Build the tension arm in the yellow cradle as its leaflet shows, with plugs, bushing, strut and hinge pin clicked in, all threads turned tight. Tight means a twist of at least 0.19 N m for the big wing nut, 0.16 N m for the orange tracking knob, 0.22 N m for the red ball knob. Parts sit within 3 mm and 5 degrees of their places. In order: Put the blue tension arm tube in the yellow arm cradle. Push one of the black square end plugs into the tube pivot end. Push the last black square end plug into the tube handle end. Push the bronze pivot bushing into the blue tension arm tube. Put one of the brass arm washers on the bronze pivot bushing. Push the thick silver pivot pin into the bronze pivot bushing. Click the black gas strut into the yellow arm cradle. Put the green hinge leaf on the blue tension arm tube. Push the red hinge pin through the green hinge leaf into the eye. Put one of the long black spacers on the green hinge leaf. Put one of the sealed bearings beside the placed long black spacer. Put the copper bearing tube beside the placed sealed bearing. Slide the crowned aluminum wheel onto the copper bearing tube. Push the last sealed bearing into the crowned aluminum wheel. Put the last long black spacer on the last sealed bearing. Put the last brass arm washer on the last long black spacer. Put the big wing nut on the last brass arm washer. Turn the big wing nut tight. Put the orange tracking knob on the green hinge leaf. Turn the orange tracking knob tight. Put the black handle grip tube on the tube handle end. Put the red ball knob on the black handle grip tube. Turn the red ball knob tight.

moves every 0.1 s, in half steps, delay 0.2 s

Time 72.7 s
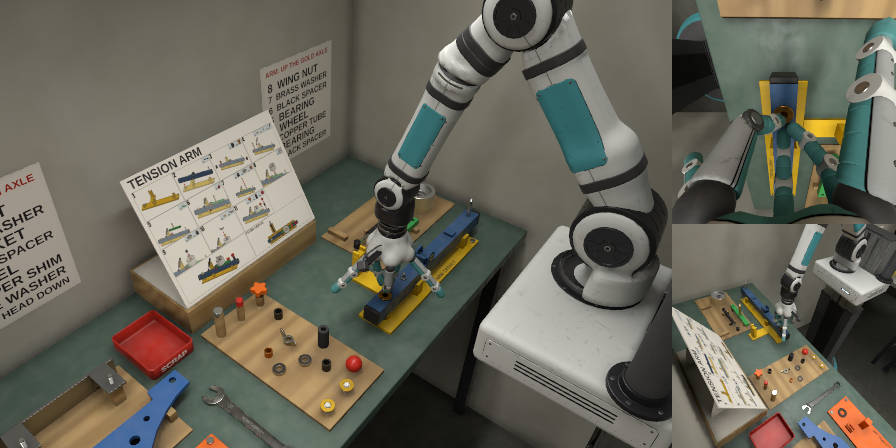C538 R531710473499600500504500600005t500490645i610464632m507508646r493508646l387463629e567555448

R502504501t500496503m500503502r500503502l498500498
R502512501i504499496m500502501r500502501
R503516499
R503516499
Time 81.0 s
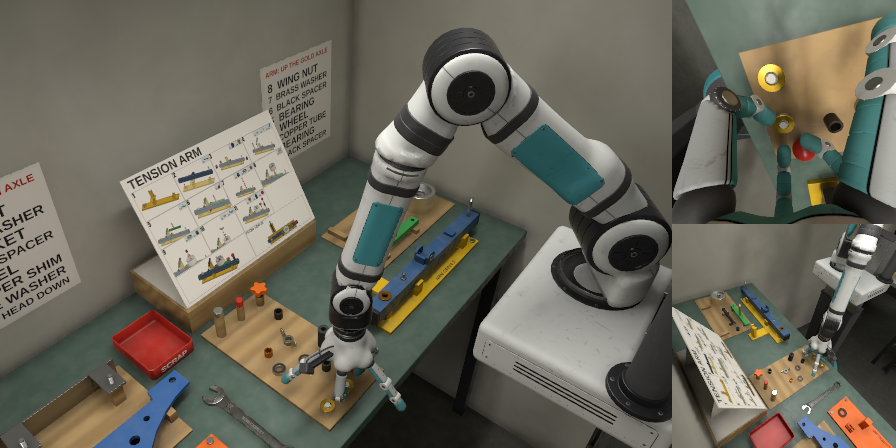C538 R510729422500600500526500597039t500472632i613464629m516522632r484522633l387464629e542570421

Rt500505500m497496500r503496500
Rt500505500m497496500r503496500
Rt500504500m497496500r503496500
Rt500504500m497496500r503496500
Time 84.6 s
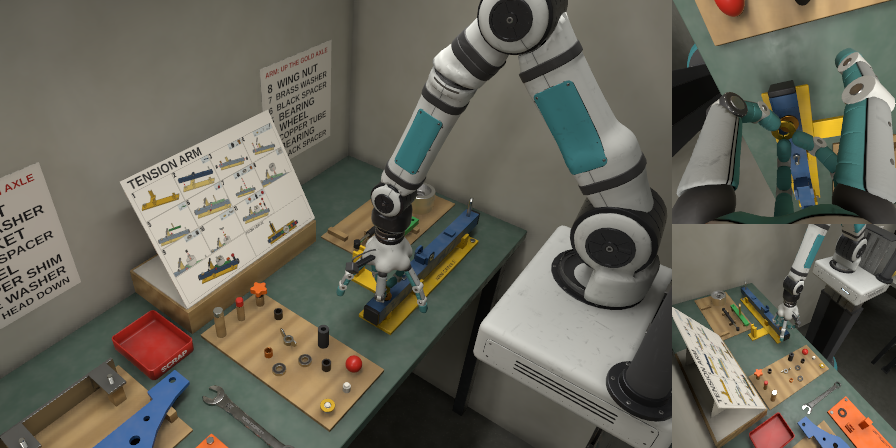C538 R530712470500600500526500597022t500480632i589471645m511515632r490515633l410471645e565556448

hold
hold
hold
hold
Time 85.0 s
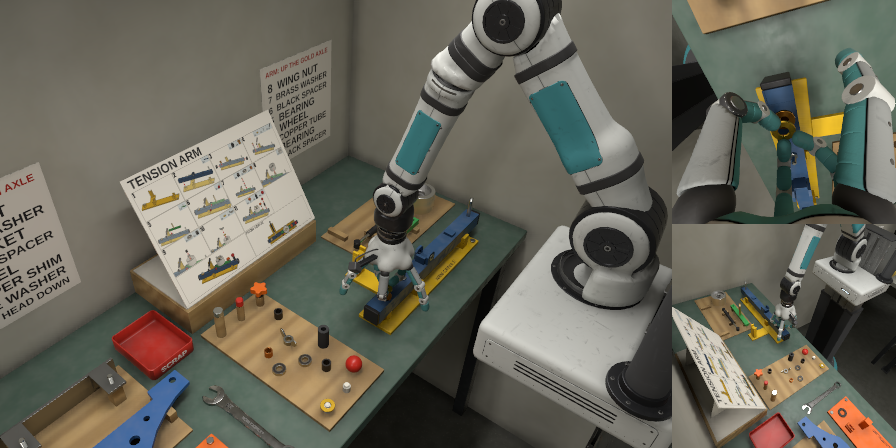C538 R532714473500600500526500597022t500480632i589471645m511515632r490515633l410471645e565558450

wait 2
R501514503501500498500
R503526503502500496500
R503526503
R501518503
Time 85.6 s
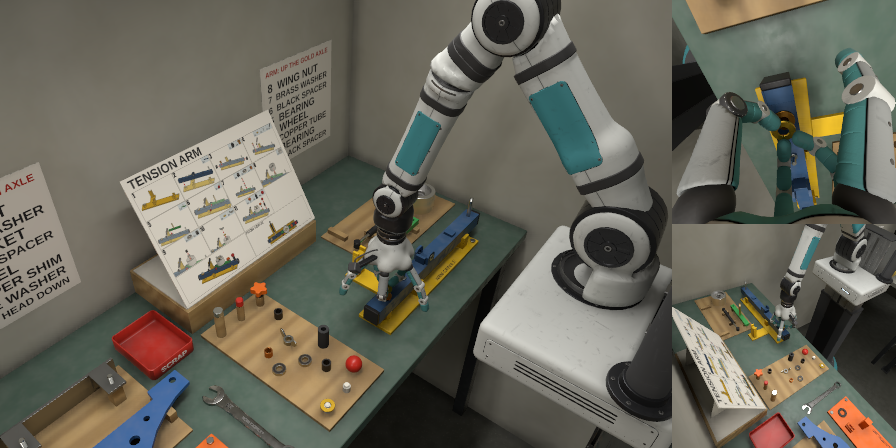C538 R531715473501600501526499597022t500480632i589471645m511515632r490515633l410471645e563559451

R504508500
hold
hold
Rt500503499m497498499r503497498
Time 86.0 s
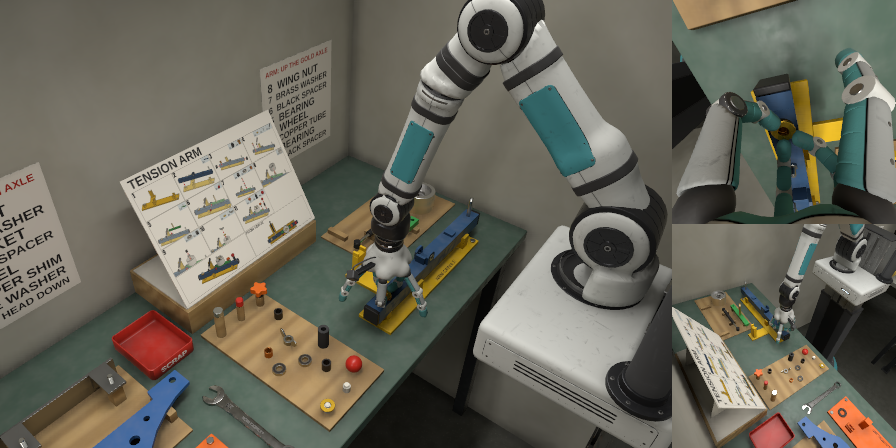C538 R531720474502600501526499597022t500480632i589471645m511515632r490514632l410471645e560562453

R503500499501502498500t500501499m499499499r501499499
Rt500499500m500501500r500501500
R502500501500500500500r499501500
Rt500498500m501501500
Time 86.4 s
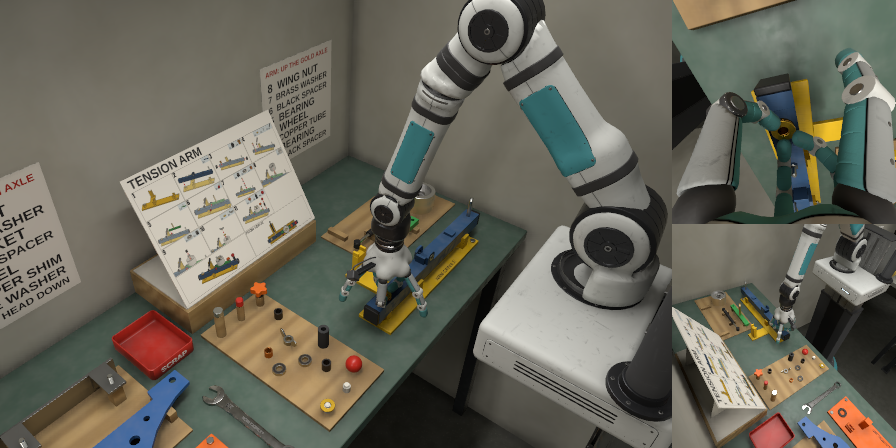C538 R532720474502600501526498596022t500480632i589471645m511515632r490515633l410471645e560562452

Rm501501500r499501500
Rt500496500i503499499m503503500r497504500l497499499
Rt500493500i510497495m505507500r494509500l490497495
Rt500494501i513496493l487496492
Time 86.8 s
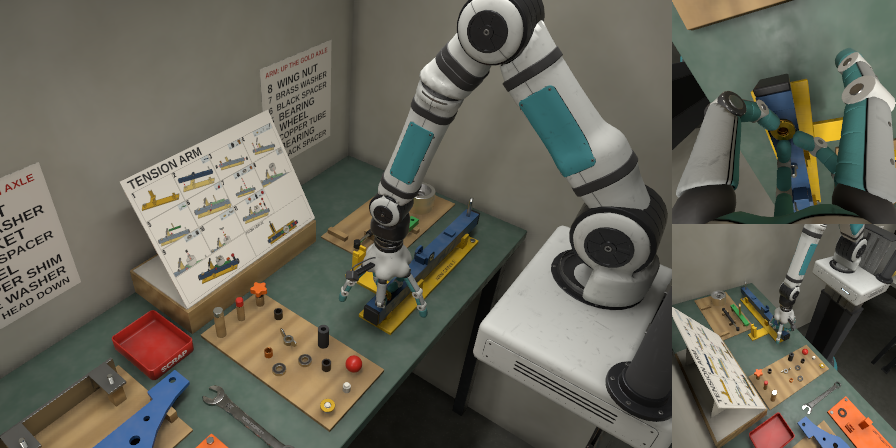C538 R531720474502600501526498596024t500478632i589471645m511516632r489515632l410471645e560562452

R504498500t500497501i513496492r497504501l487496491
R504496500t500500501i512496491l488496491
R500482500t500498500i510497492m502502500r499501500l491497493
R494468500i508498494l493498494
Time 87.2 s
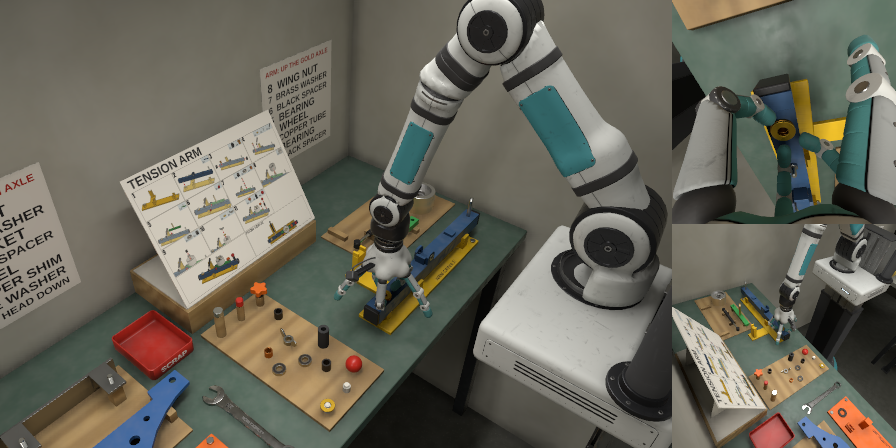C538 R532720474502600501526498596040t500472632i601467638m516522632r484523632l398467638e560562452

R470464494
R444466489i502499498r499501500
R421474486
R409484484499500502500i501500499
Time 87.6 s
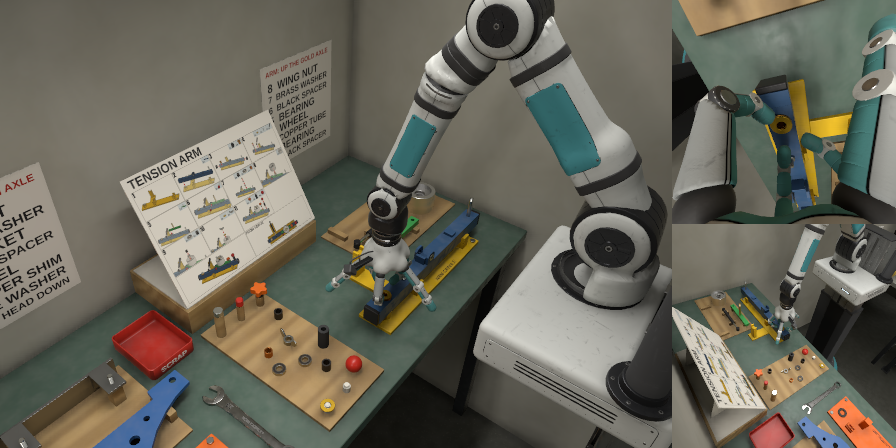C538 R528714473502600501526498596043t500470632i612464630m517524632r483524632l388464630e562559449

R408488481i503499497
R407488483
R407488483
R407488483499500502500
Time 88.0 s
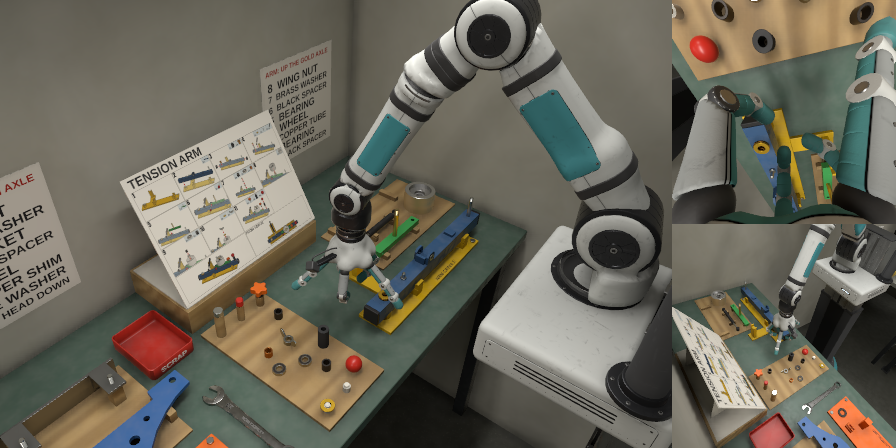C538 R509710470502600501526498596044t500470632i611464631m518524632r482524632l388464629e556561445

R406486482
R406486482
R407488483
R407490485498500504500
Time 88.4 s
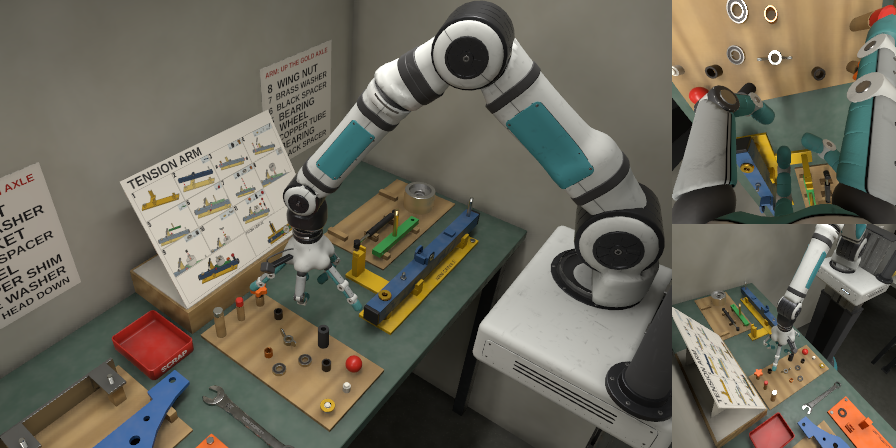C538 R487708466502600501526498597044t500470632i611464631m518524632r482524632l388464629e548567442

R407494485
R407498483
R414502483
R422504485499500502500
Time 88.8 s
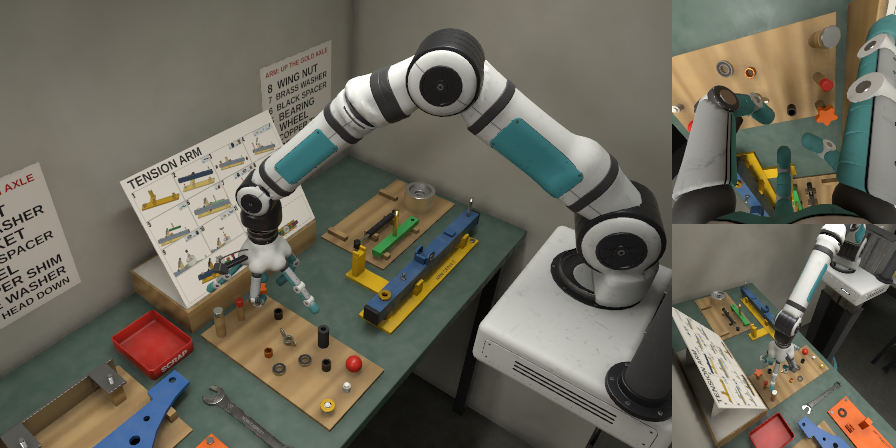C538 R466706462501600501526499596044t500470632i611464631m518524632r482524632l388464629e540577439

R436504488
R449502492
R466500494
R480500496
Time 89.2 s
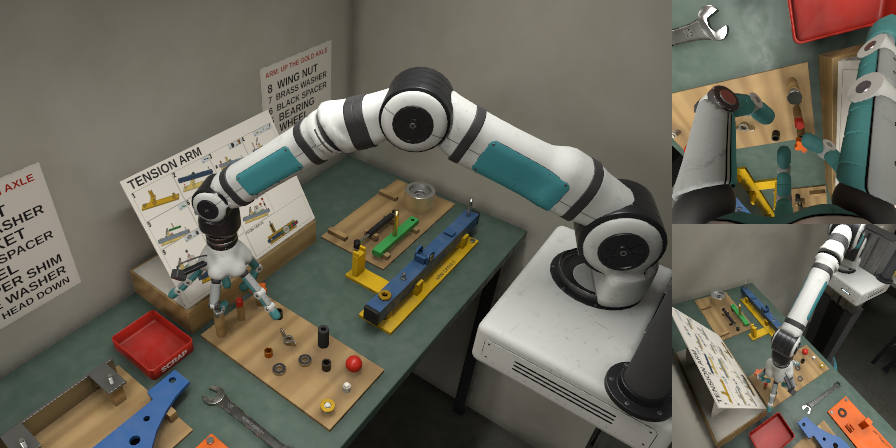C538 R448707459501600500526499596044t500470632i611464631m518524632r482524632l388464629e531590438

hold
R500498500
hold
hold
